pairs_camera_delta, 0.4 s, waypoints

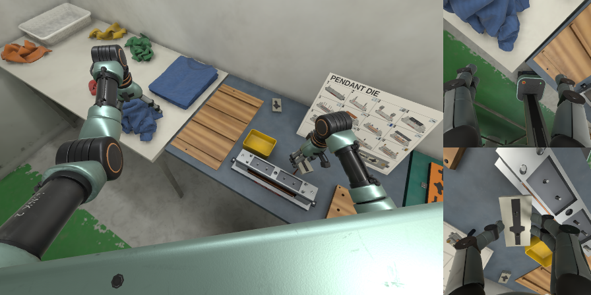R 315 53 756, 0 50 87, -96 23 -14, 40, tips 0 -29 145, 12 28 146, -12 28 146. L -318 -136 759, 0 50 86, 99 -12 7, 126, tips 0 75 145, 12 -74 147, -12 -74 147. Base. Camera 807, 0 -50 -87

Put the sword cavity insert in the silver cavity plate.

R: position x=-108 y=-7 z=-14 rotation rx=-0.2 ry=-16.7 rz=-28.8 grip=-15 thumb thumb_x=+0 thumb_y=+25 thumb_z=-9 index index_x=+0 index_y=-20 index_z=-6 middle middle_x=+0 middle_y=-20 middle_z=-6 | L: position x=-1 y=+0 z=+0 rotation rx=+0.0 ry=+0.1 rz=+0.0 | base forward=+0 left=+0 turn_left=+0.0
